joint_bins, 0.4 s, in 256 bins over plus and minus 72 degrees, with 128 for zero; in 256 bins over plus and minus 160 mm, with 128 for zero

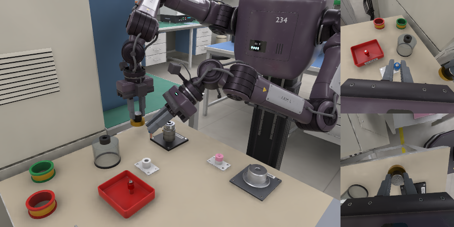R joints 117 35 -130 86 -68 23 -120, 553 -250 71, 0 1 -100, -98 22 0, 28. L joints 39 1 -34 88 -40 -60 -131, 638 -100 114, 65 -44 -62, -56 -83 0, 15. Torso joints 686. Base. Camera 1053 309 437, -69 -57 -44, -64 77 1

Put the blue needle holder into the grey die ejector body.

128 128 128 128 128 128 128 34 113 124 126 153 116 112 137 0 127 128 128 128
